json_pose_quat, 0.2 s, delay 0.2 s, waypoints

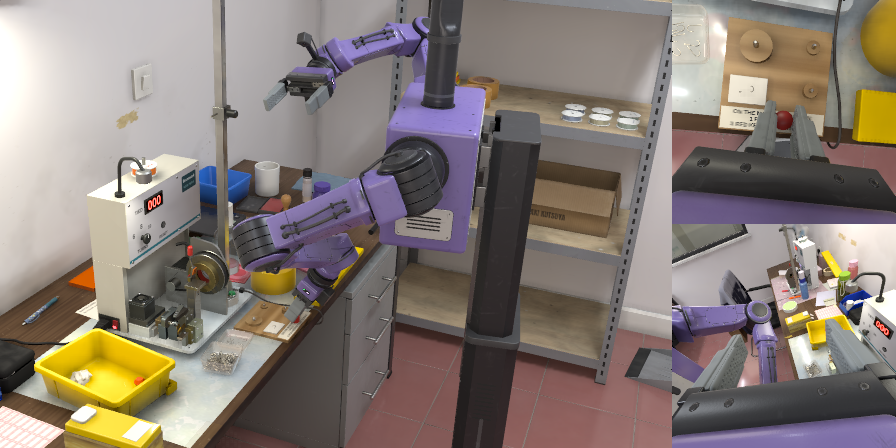R 363 -32 528, 26 92 -30, 95 -30 -10, 94. L 339 -15 35, 48 -12 -87, -23 -97 0, 21. Base. Camera -54 1572 1007, 17 -89 -41, -98 -20 4
{"right": {"position": [0.363, -0.032, 0.528], "rotation": [0.382, -0.667, -0.451, -0.454], "gripper": 0.094}, "left": {"position": [0.339, -0.015, 0.035], "rotation": [0.031, 0.960, -0.113, 0.255], "gripper": 0.021}, "base": [0.000, 0.000, 0.000]}

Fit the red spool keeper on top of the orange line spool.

{"left": {"position": [0.339, -0.015, 0.082], "rotation": [0.028, 0.959, -0.114, 0.256], "gripper": 0.011}, "base": [0.000, 0.000, 0.001]}
